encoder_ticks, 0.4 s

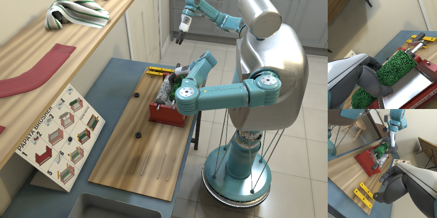R joints 34 60 4 118 96 -93 -50, 425 -327 241, 30 -5 -95, 18 98 0, 35, tips 15 22 125, 21 72 125, 4 72 125. L joints 92 14 -92 126 39 -99 98, 410 -21 168, 13 -2 -99, -98 17 -14, 49, tips 15 -14 124, 21 -78 125, 4 -79 125. Torso joints 300. Base. Camera 366 1063 1086, 8 -70 -71, -100 -10 -2
2430,2735,2091,3386,3136,994,1481,35,15,22,125,21,72,125,4,72,125,3091,2204,1002,3485,2494,917,3168,49,15,-14,124,21,-78,125,4,-79,125,300,0,0,2048

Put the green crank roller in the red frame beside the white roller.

2429,2735,2092,3386,3135,994,1480,35,16,22,125,21,72,126,4,72,125,3084,2203,992,3485,2481,917,3170,35,18,-53,113,20,-53,119,4,-64,122,300,0,0,2048
